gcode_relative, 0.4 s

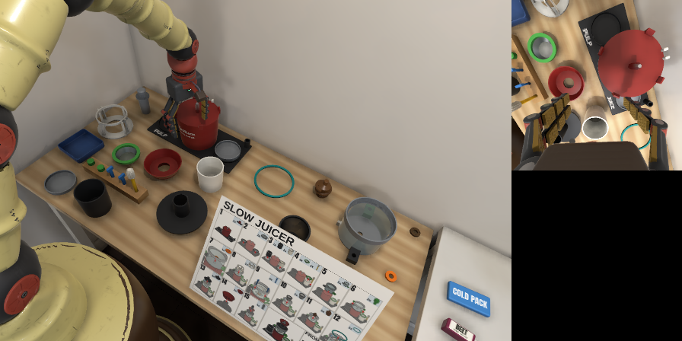R 657 51 177, 1 1 -100, 89 -45 1, 108. Base. Camera 8 -369 904, 61 17 -78, 37 -92 9

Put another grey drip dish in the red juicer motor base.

G91 G1 X-60.6 Y71.6 Z-8.8 A-0.5 B0.1 C-3.6 S108.3
